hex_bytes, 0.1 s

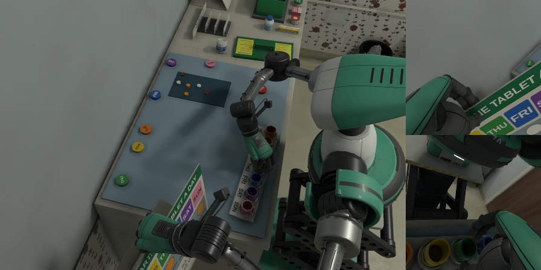R 225 1104 729, 1 100 0, 60 0 -80, 46, tips 15 17 124, 24 77 125, 6 77 125, -10 41 66, -21 39 60. L -81 807 325, -13 99 6, 89 14 -44, 0, tips 14 -39 124, 24 -53 125, 5 -53 125, -10 -43 56, -22 -42 51. Base. Camera 1172, 2 79 61, 100 -2 0

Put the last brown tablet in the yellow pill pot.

7EE75979A80080080085C800800800800800800800800800800800800800800800800800800800800800FFF800800800800800800800800800800800800800800800800800800
